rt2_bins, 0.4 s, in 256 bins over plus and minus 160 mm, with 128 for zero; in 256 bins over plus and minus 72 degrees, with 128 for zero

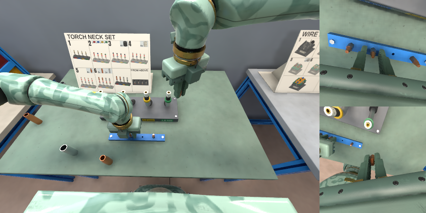R 419 -56 235, 0 0 -100, 52 -86 0, 10. L 354 134 30, 0 1 -100, 1 -100 -1, 27. Base. Camera 162 2 508, 59 1 -81, 2 -100 0

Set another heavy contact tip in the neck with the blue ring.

0 166 149 128 128 128 129 255 128 128 126 128 128 128 255 128 128 128
